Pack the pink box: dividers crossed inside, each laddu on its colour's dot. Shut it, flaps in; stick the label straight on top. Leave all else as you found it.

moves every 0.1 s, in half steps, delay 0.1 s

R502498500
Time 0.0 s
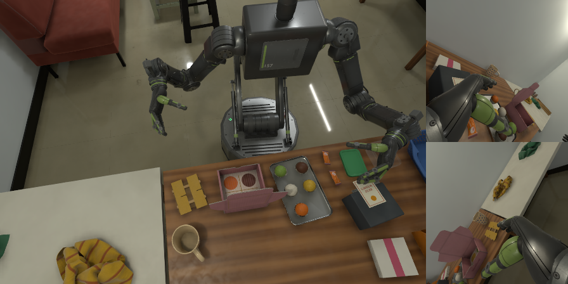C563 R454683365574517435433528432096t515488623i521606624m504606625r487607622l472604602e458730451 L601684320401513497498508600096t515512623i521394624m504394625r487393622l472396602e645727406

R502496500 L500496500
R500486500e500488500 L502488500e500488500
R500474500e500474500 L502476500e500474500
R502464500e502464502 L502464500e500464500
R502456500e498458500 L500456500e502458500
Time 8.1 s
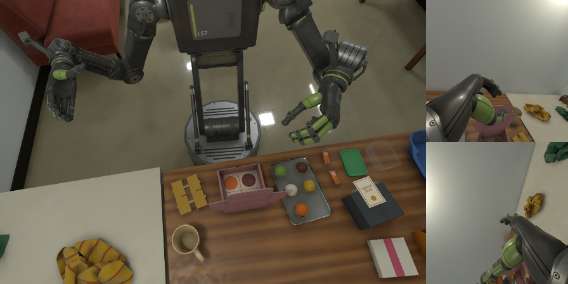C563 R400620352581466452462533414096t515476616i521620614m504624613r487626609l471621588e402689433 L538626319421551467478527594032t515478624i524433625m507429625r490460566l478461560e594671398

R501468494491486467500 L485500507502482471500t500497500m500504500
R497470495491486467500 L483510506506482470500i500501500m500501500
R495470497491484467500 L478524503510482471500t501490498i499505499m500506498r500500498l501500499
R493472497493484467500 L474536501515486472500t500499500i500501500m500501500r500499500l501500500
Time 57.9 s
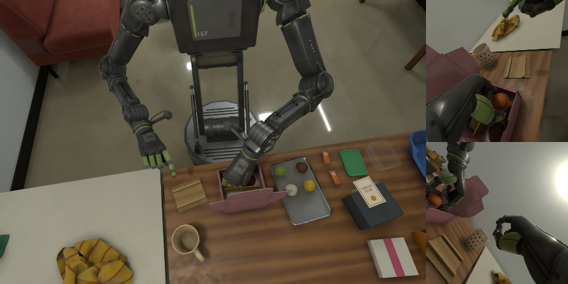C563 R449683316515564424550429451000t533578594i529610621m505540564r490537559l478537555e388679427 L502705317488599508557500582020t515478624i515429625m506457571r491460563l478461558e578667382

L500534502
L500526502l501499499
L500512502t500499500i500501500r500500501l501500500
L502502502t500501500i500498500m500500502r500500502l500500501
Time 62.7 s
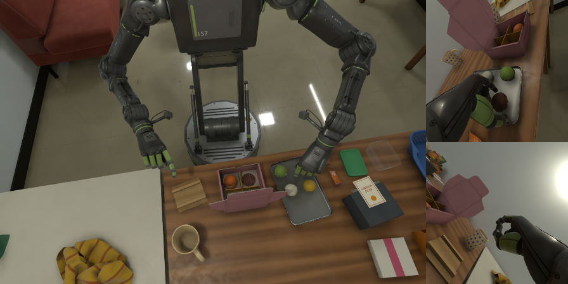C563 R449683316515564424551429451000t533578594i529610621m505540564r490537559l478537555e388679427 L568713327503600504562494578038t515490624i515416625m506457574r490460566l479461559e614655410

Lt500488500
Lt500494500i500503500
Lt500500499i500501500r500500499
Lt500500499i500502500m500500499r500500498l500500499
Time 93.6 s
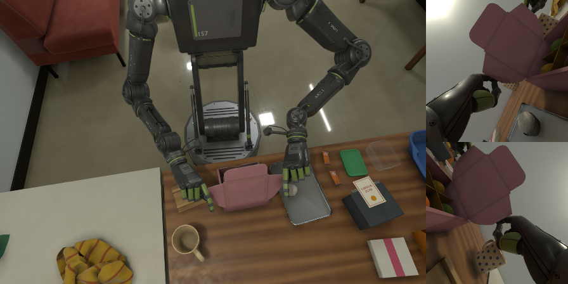C563 R475694292506563423562437453000t532578594i528610622m505540564r490537559l478537555e413686401 L553694305518564425544563564000t533422594i528390622m505460564r490462559l478462555e611658407

R507498505500502500500 L492498502
Ri501501499 L494498501500500498500
Li502500499
Li502499499
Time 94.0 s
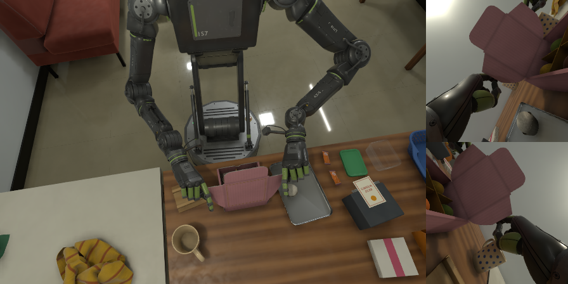C563 R475694293505564423561437452000t532578594i528609622m505540564r490537559l478537555e415687403 L553695305519564425543563565000t533422594i528391621m505460564r490462559l478462555e610659406

Li502498500
hold
hold
R514496518 L482498514
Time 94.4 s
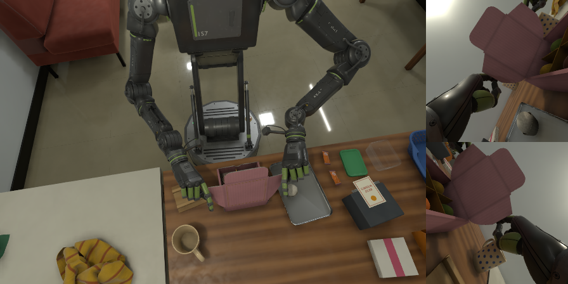C563 R475694293505564423561437452000t532578594i528610621m505540564r490537559l478537555e415687403 L553695305519564425543563565000t533422594i529390621m505460564r490462559l478462555e610659406

R523496532500500500500i502501500 L470500525500502500500e497502495
R530500537502502498500 L463502526500500502500e490508492
R533504532503504493500 L461504520501496506500
R534506526505508485500 L462508514501492516500
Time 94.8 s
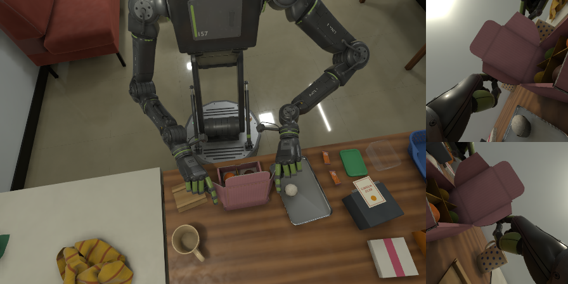C563 R479695299505565424559437450000t532578594i529611621m505540564r490537559l478537555e418690407 L547695309518564426542564565000t533422594i529390621m505460564r490462559l478462555e610660406

R530508518505512476500i501500499 L469508509501490524500
R528508515507514474500 L473508506500488529500
R525506513509514474500i500500499 L473504506500486529500
R525506511508514472500 L472504504500486529500
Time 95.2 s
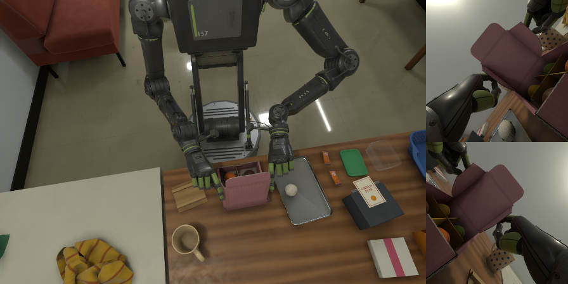C563 R486697303510567427543431442000t532578594i530610621m505540564r490537559l478537555e431695415 L541698311511568427524569568000t533422594i529390621m505460564r490462559l478462555e604666406

R522504510507514474500i500499500 L474504503499486525500
R516502507505508485500i500499501 L482502502499492515500
Li501500500
Ri502499501
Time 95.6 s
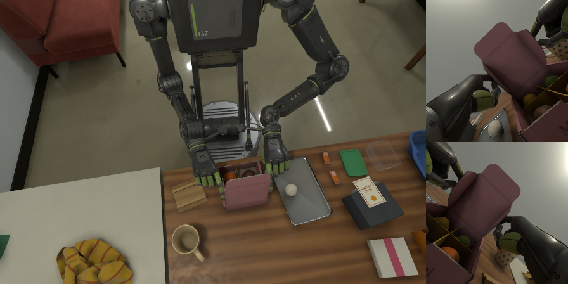C563 R490698304514569429527429436000t532578594i527609621m505540564r490537559l478537555e444697421 L537699311507569428507572569000t533422594i528390621m505460564r490462559l478462555e598672406

Ri502501500 Li502500500
R501500506498500500500t500501500i503501500 L497498505
R500506520494500501500 L494506520498502498500
R499514535492500500500e493506536 L493516534493502497500i503500500e503506516
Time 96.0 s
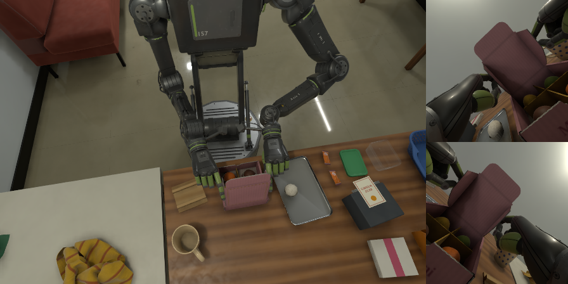C563 R489698305514568428527428437000t532578594i528610621m505540564r490537559l478537555e445698423 L536699312507568427507573568000t533422594i528390621m505460564r490462559l478462555e599673407

R499522543i503500500e489506543 L493524542
R497528544e495504544 L493528542
R498532537e496502540 L492532539500502498500i503501500
R498530531i503500500e492500530 L492530530
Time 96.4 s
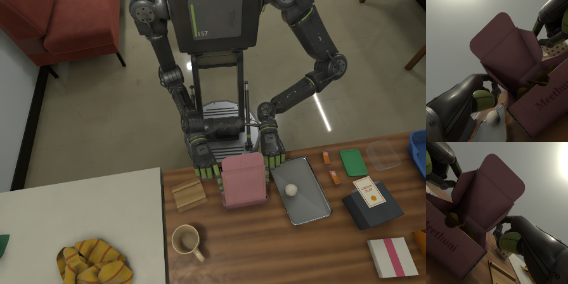C563 R488704314514566427526426438000t532578594i528611621m505540564r490537559l478537555e444698433 L535705321507566425507574566000t533422594i528390621m505460564r490462559l478462555e599675411

R500520518 L493520518
R502506508i504499500
Ri504500500 Li503500500
Ri504499500
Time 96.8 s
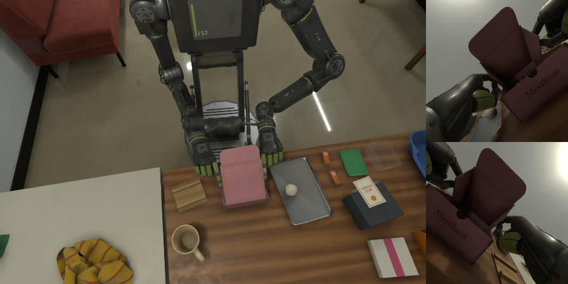C563 R488707316514566426526426438000t532578594i528611621m505540564r490537559l478537555e444698435 L535708323507566425507575566000t533422594i528390621m505460564r490462559l478462555e598676413

Li504500500
R502498502499496504500i503498500 L498500502501504496500
R498498502499492515500 L503500504503510485500
R493500504499486527500 L509500504505516474500
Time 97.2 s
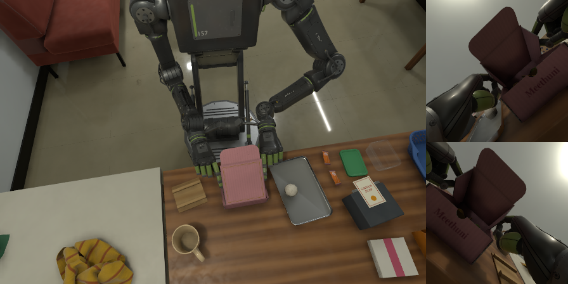C563 R488707316513566426527426438000t532579594i528610621m505540564r490537559l478537555e444698435 L535708323507566425509574567000t533422594i529390621m505460564r490462559l478462555e599676413

R488500502500484531500 L511502506508518470500i504501499
R486502503500484531500i504500499 L509502506510518467500
R484502501502484530500i504501499 L513502505510516469500
R480496500503486526500 L520498508509514476500
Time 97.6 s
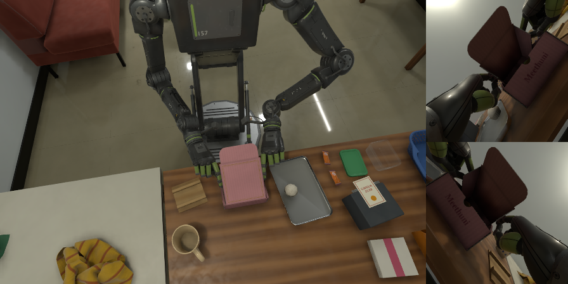C563 R484708316505569428551436442000t532579594i530608621m505540564r490537559l478537555e426697427 L539709324513569429533565569000t533422594i530392621m505460564r490462559l478462555e605669412

R471472500501492516500i502500500 L525474513507510484500i502499500
R465444499i501500500 L533446520i501499500
R465424499i498501500 L532424524i498499501e544446513
R471420500i497501500 L525420523i497500501e539446510
